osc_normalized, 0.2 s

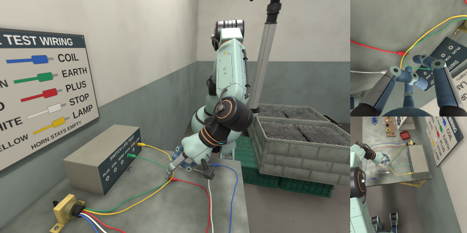R 542 -112 847, 2 -61 -79, 1 -79 61, 29, tips 0 29 103, 17 9 147, -16 9 146. Base. Camera 959 5 1204, -89 -24 -38, -26 97 -2

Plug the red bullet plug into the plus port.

[0.004, 0.004, -0.030, 0.000, 0.000, 0.000, 0.60, 0.000, 0.000, 0.000, 0.000, 0.000, 0.000, 0.000, 0.000, 0.000, 0.000, 0.000, 0.000]
